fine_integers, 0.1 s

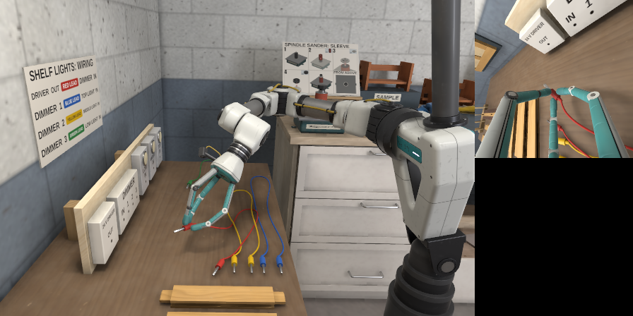R 638 19 82, 54 51 -67, -48 -46 -74, 13, tips 0 -13 199, 12 6 200, -12 6 199. Base. Camera 542 757 529, -2 -94 -35, -100 1 3
63753,1908,8221,-21519,9186,-4072,1322,0,-1274,19941,1153,613,19951,-1170,617,19933,0,0,0

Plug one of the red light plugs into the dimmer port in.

66009,-112,8404,-20493,11776,-5205,0,0,-1303,19954,679,543,19867,-686,533,19782,-4,22,0
